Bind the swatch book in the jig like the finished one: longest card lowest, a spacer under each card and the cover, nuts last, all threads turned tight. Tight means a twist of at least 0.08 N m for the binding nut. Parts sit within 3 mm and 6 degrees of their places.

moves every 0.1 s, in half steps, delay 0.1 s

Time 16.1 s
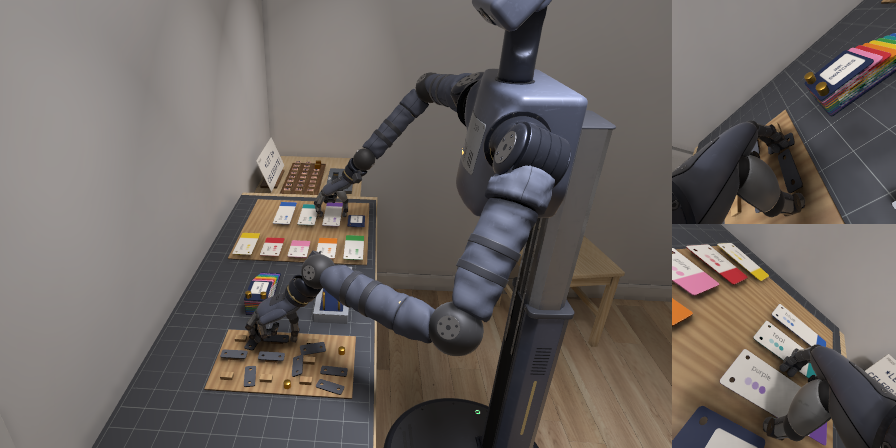C529 R499694634500600499400500507067t515506624i524588625m506588625r490540566l479539559e577590651 L467694474500600500600500492067t515494624i524412625m506412625r490460566l479461560e555644422

R502500501
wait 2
Rt500503500i500497500m500497500 Lt500497500i500503500m500503500
Rt500505500i500495500m500495500 Lt500495500i500505500m500505500
Rt500505500i500495500m500495500 Lt500495500i500505500m500505500
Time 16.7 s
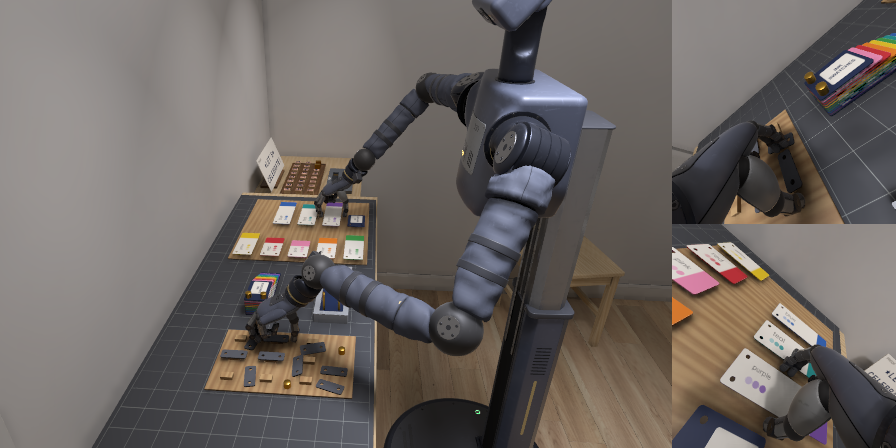C529 R499694634500600499400500507066t515506624i524587625m506587625r490540566l479539559e577590651 L467694474500600500600500492066t515494624i524413625m506413625r490460566l479461560e555644422

Rt500505500i500495500m500495500 Lt500495500i500505500m500505500
Ri500498500m500498500 Lt500497500i500502500m500501500
Rt500505500i500498500m500498500r500500498l500500498 Lt500495500i500502500m500502500r500499498l500500498
Rt500506500i500498500r500500497 Lr500500497l500500497
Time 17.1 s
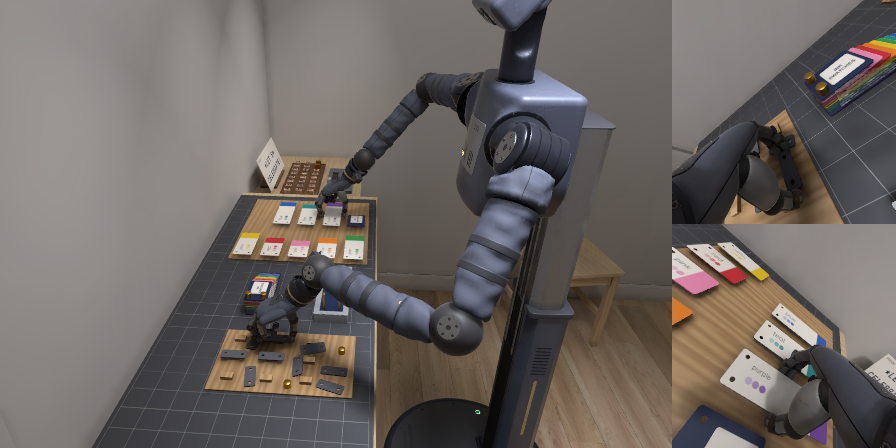C529 R499694635500600500400500507056t515511624i524582625m506582625r490540566l479539559e577590651 L467694474500600500600500492056t515489624i524418625m506418625r491460566l479461560e555644422

Ri500497500m500497500r500500497l500500497 Lt500495500i500503500m500503500
Rm500497499r500500497 Lr499500497l500500498
Rl500500498 Lm500503499l500499498
Rr500501498l500501498 Lr500499498
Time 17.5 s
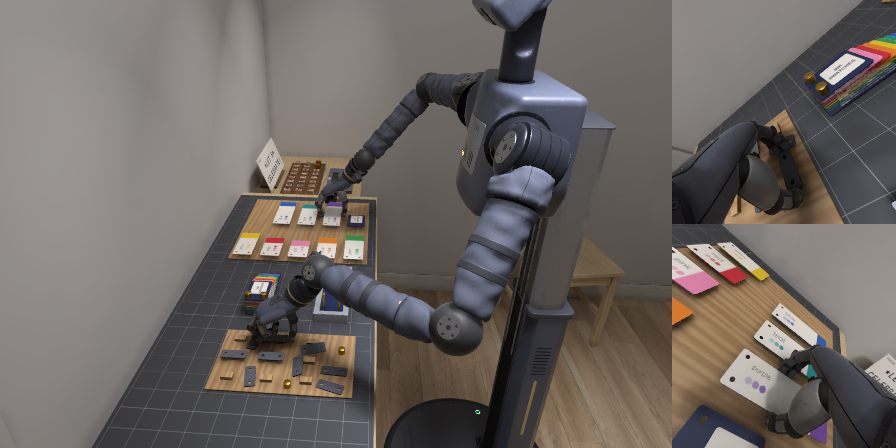C529 R499694635500600500400500507055t515512625i524582625m506582625r490540562l479540556e577590651 L467694474500600500600500492055t515488625i524418625m506418626r490460562l479461556e555644422

hold
hold
R500496500 L500496500
R500490500 L500490500
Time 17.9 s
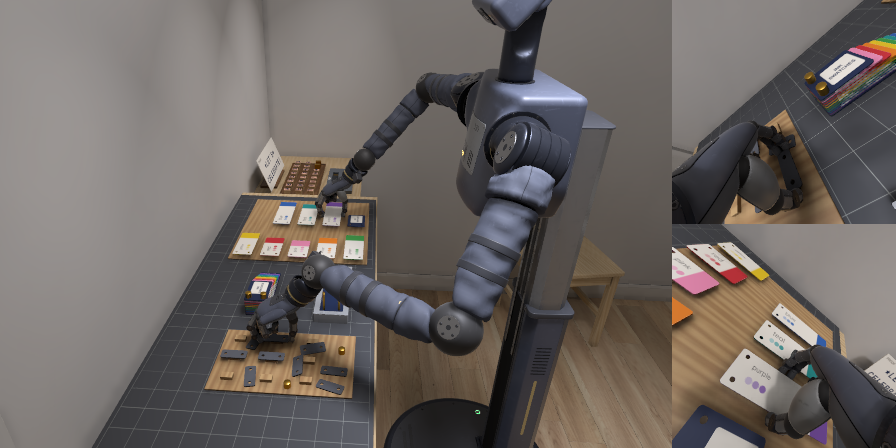C529 R499694634500600499400500507055t515512625i524582625m506582625r490541560l479541555e577590651 L467694474500600500600500492055t515488625i524418625m506418625r490459561l479460555e555644422

R500482500 L500482500
R501476498 L501476498
R501472498 L501470498
R500472500 L500470500
